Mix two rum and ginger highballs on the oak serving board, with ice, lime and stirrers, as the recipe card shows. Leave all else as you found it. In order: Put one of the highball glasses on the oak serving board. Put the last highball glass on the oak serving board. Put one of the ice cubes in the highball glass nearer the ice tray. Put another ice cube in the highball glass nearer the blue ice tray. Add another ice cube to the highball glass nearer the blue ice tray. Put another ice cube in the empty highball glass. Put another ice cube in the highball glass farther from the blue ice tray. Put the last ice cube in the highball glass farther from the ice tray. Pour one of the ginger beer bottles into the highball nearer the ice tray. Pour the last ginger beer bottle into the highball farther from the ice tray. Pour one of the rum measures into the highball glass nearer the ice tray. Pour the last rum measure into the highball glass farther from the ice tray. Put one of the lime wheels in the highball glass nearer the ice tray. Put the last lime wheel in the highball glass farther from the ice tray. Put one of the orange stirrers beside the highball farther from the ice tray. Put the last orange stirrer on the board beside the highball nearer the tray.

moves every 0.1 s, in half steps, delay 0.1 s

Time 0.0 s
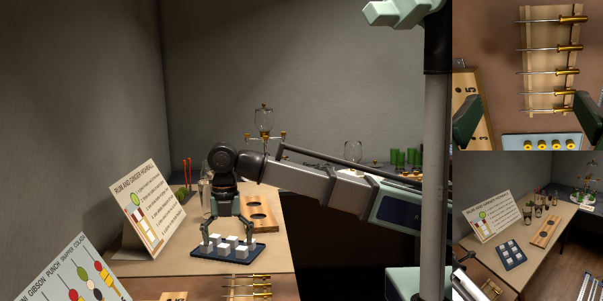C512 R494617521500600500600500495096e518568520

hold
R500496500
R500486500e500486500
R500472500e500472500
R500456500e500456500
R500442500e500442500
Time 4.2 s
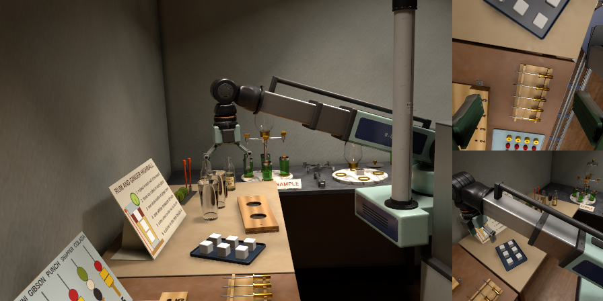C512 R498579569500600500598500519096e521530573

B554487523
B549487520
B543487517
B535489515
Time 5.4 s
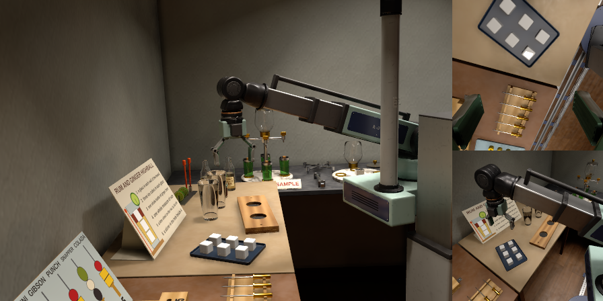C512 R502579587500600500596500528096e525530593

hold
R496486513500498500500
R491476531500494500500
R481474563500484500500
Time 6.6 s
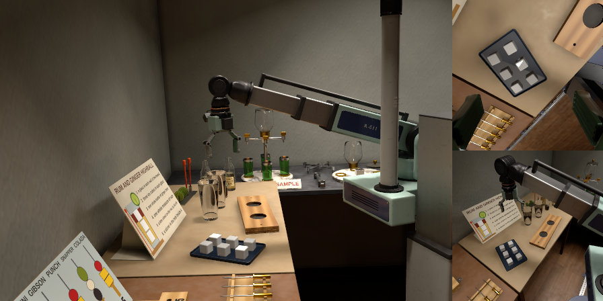C512 R491580623500600500580500560096e514532627

R462540631500462500500
R462540631502460501500
R462544631502460501500
R464546629502460501500
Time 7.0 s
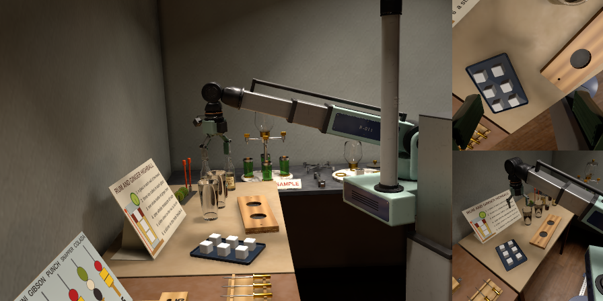C512 R485587644500600500565500576096e508537645

R464548629500462500500
R465550625500464500500
R466550617502466501500
R472546596502474501500
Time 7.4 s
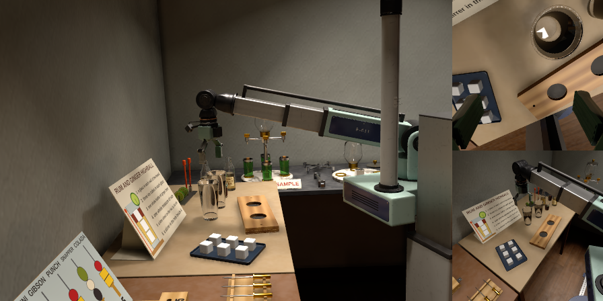C512 R479594665500600499548500588096e503544662

R481540572502484501500
R488526542
hold
R498504506500498500500
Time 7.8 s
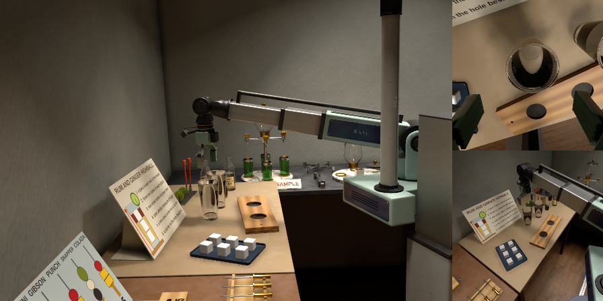C512 R476601676500600500540500592096e500548670

hold
hold
R500500500
R500504500
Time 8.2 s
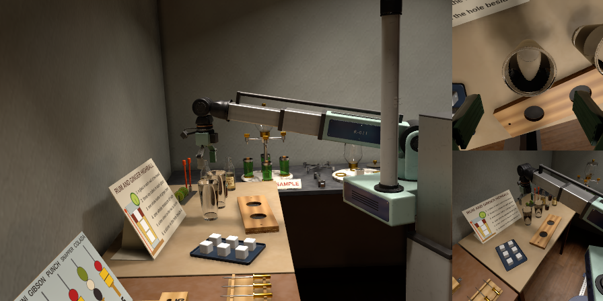C512 R476601676500600500539500592096e500548670

R499522502
R499548504
R498582506
R496606505
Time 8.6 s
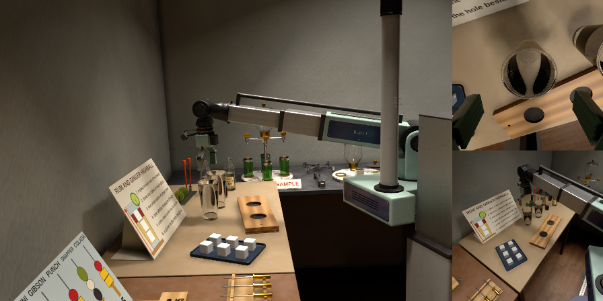C512 R476607677500600500539500592096e500554671

R499606504
R499588502
R500556500
hold
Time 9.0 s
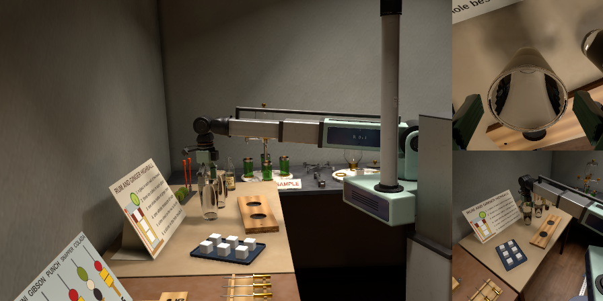C512 R476622677500600500539500592096e500566671

hold
R500502500500500500473
hold
R500500500
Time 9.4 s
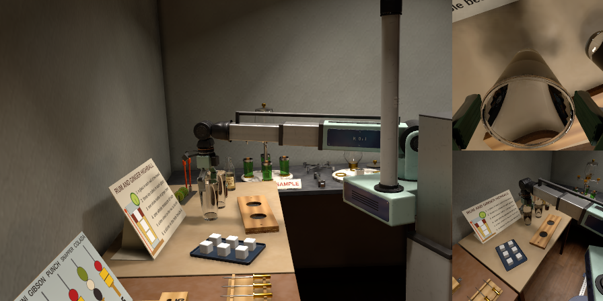C512 R476623677500600500539500592084e500567671

hold
hold
hold
R502480501
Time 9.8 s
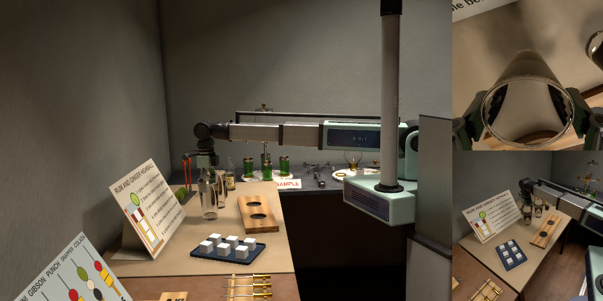C512 R476623677500600500539500592080e500567671

R509458505
R537436517
R568424530
R597432545
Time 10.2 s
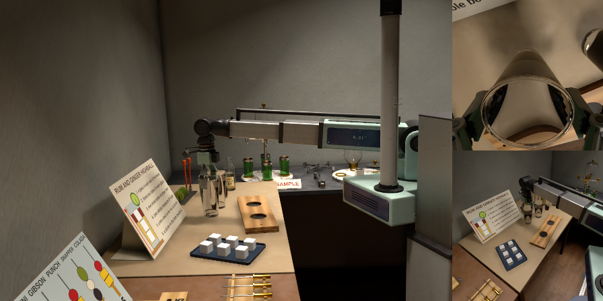C512 R478617679500600500539500592080e504561673

R616448553
R627464558
R631480559
R631490559
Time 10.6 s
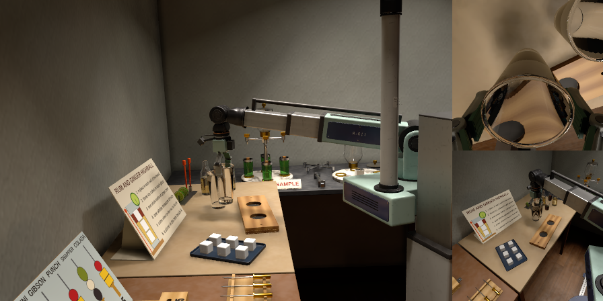C512 R497609687500600500539500592080e523555680

R625500557
R603510547
R577518535
R546516520
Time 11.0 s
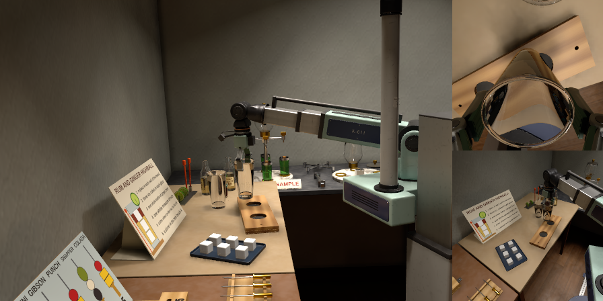C512 R516609696500600500539500592080e539556686

hold
hold
hold
hold
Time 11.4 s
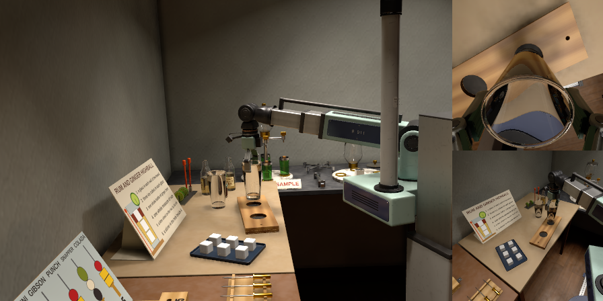C512 R520611697500600500539500592080e542558687

R501518502
R503536503
R503548503
R501548502500500500516
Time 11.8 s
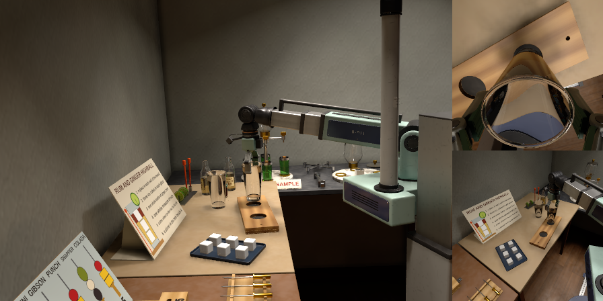C512 R520614698500600500539500592080e542561687

R500534500
R500518500
hold
hold
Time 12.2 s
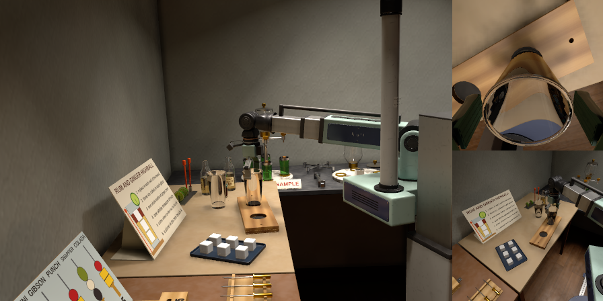C512 R520620698500600500539500592096e542565687

hold
hold
R500480500
R498458501
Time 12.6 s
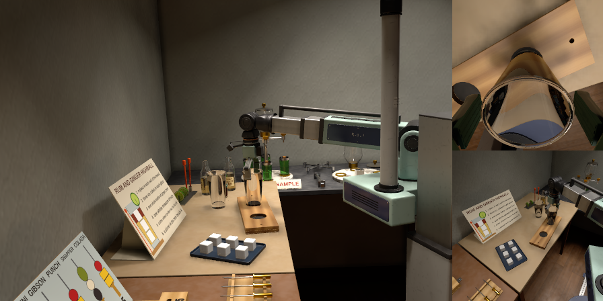C512 R520620698500600500539500592096e542565687

R484432506
R465418513
R435424523
R406440535
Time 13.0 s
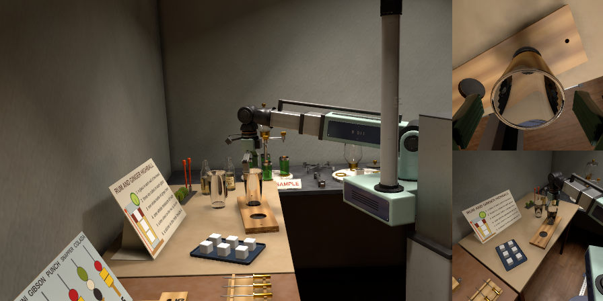C512 R517609699500600500539500592096e537555689

R385464543
R376482547
R376500547
R381512544
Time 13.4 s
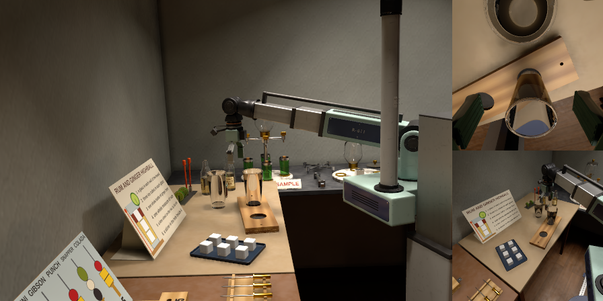C512 R499603706501600500539500592096e519551696

R402524536
R430528525
R461522513
hold
